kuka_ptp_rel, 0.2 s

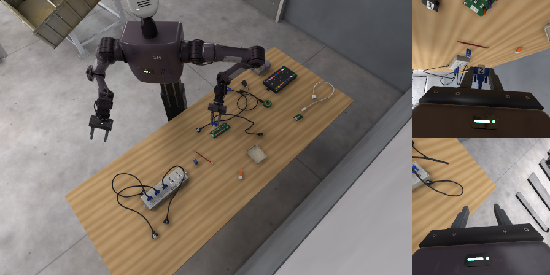R joints -16 39 -9 138 17 -89 3, 437 -303 355, 56 -32 -77, 4 -91 41, 58. L joints -34 85 -71 122 64 -7 43, 206 324 187, 75 -14 -65, 25 96 9, 33. Torso joints 940. Base. Camera 1025 340 1505, -47 -4 -88, -6 100 -2

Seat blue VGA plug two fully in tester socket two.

L: PTP_REL {A1 3.71, A2 -5.99, A3 3.77, A4 2.89, A5 -2.01, A6 -12.52, A7 1.21}
L: GRIP(0.3)
